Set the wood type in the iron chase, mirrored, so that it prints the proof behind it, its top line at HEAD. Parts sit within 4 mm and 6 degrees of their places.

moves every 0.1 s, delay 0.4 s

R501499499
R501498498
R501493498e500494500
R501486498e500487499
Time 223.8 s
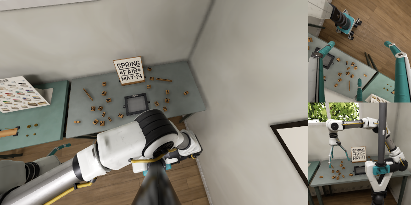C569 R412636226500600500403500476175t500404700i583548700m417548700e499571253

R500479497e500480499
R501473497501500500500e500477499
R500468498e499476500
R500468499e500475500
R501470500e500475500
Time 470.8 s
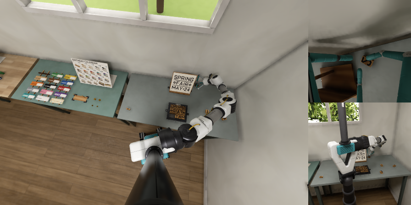C569 R625771417473587542547550427042t500473667i524514667m476514667e621669307

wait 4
R500497497
hold
hold
hold
R497507497500499500500
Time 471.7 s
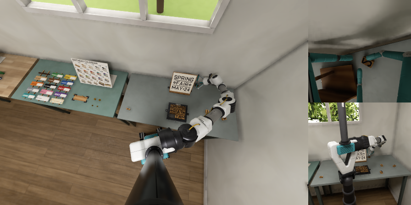C569 R625771417473587542547550427042t500473667i524514667m476514667e621669307

R496516495
R496521495500499500500
R498519497500499500500
R498514498
R499509498t500502500i498499500m502498500
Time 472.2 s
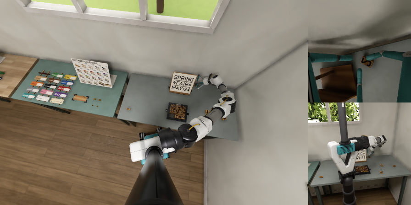C569 R625773417473587542548550428042t500473667i524514667m476514667e621670307

R499504498t500508500i493496500m507496500
Rt500512500i490494500m510494500
R498499498t500502499i497498499m503499499
Rt500502498i496498497m505498497
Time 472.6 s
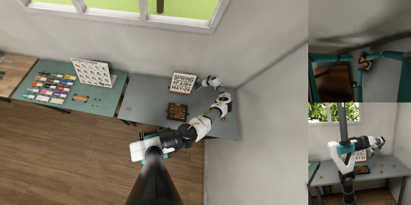C569 R625780416472587541548550428042t500473667i524514667m477514667e619674309

Ri495498497
Rt500504499i494498498m506497498
Ri494498498m506498497
hold
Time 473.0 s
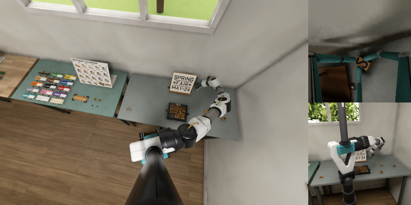C569 R625781416472587541548550428028t500481667i518509667m482510668e618675309

hold
Rm506499498
hold
hold
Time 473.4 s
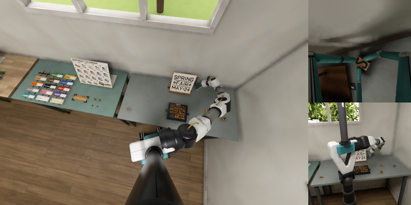C569 R625781416472587541548550428024t500484665i518508667m482508667e618675309

hold
hold
hold
hold
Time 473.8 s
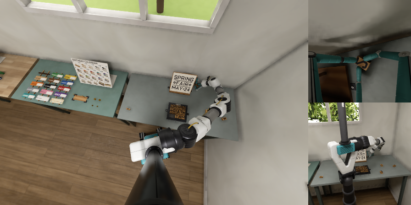C569 R625781416472587541548550428024t500484665i518508667m482508667e618675309

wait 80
R498495498
R498491498
R499483498
R499475497
R498471490500497500500
R497471481500493500500
R496479467500487500500
